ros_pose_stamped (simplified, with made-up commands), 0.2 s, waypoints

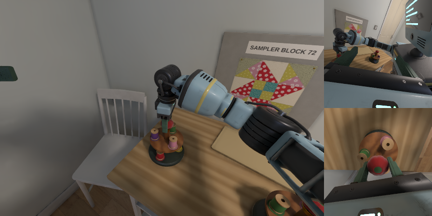R 621 -135 963, 1 -1 -100, -87 49 -1, 53. L 374 163 1277, -5 -100 -7, -99 4 12, 110. Base. Camera 197 -19 1339, 81 -18 -55, -22 -98 0
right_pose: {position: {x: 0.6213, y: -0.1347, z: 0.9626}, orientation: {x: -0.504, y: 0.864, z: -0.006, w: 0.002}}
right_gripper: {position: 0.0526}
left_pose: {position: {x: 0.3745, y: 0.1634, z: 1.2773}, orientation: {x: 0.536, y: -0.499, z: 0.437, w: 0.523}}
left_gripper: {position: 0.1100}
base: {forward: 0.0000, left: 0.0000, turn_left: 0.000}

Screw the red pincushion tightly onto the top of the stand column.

right_pose: {position: {x: 0.6215, y: -0.1347, z: 0.9629}, orientation: {x: -0.556, y: 0.831, z: -0.009, w: 0.005}}
right_gripper: {position: 0.0656}
left_pose: {position: {x: 0.3743, y: 0.1634, z: 1.2773}, orientation: {x: 0.536, y: -0.499, z: 0.437, w: 0.523}}
base: {forward: 0.0000, left: 0.0002, turn_left: 0.000}
